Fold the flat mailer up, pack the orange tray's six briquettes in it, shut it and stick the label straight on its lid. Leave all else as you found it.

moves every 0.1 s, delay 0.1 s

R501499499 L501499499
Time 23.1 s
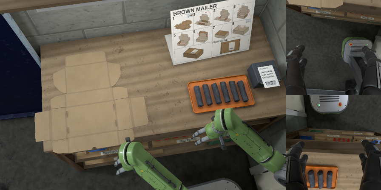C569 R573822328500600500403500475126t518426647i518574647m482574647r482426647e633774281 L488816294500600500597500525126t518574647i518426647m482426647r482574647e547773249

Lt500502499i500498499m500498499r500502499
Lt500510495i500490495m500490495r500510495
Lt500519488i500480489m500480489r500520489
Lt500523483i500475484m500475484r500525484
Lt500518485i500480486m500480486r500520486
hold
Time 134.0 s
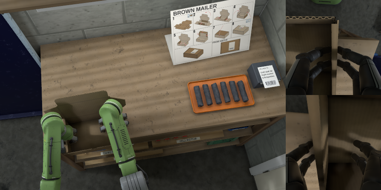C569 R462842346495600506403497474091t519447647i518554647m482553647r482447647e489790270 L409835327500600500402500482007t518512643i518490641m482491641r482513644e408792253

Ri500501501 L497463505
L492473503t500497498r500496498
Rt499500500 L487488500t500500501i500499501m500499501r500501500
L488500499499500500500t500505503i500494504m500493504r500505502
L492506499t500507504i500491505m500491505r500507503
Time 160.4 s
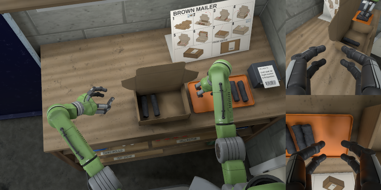C569 R575824383498600508402499480036t518474647i518526647m482526647r482474647e582780303 L457800364563558552564500423034t518525647i518475647m482475647r482526646e464777271

R532511507
R516505503
R505500500
hold
hold
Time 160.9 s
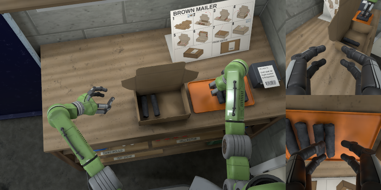C569 R590829387497600508402499478036t518474647i518526647m482526647r482474647e588782306 L457800364563558552564500423034t518525647i518475647m482475647r482526646e464777271

hold
hold
R501511499
R501522498
R501527497
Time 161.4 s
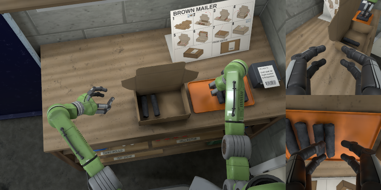C569 R590832387498600509402499478036t518474647i518526647m482526647r482474647e588784305 L457800364563558552564500423034t518525647i518475647m482475647r482526646e464777271

R500524498
R500516498
Re499509502
hold
hold
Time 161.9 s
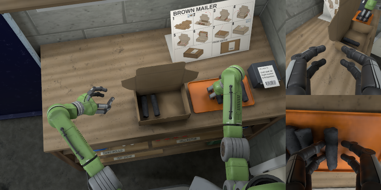C569 R590841387498600508402500478036t518474647i518526647m482526647r482474647e587788304 L457800364563558552564500423034t518525647i518475647m482475647r482526646e464777271

Rt500503500i500497500m500497500r500504500
Rt500506500i500495500m500495500r500506500
Ri500495500m500495500
Rt500506500i500495500m500495500r500506500
Rt500506500i500495500m500495500r500506500
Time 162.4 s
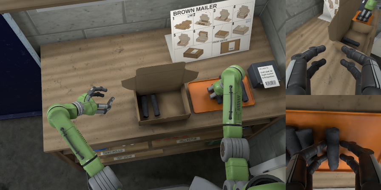C569 R590841387498600509402500478027t518479647i518522647m482522647r482479647e587788304 L457800364563558552564500423034t518525647i518475647m482475647r482526646e464777271

Rt500501499i500499499m500499499r500502499
Rt500505498i500491497m500491497r500509497
Rt500510495i500483493m500483493r500516493
R501497499t500515494i500479491m500479491r500521491
R501486499i500480492m500480492e500498504 Le499499501
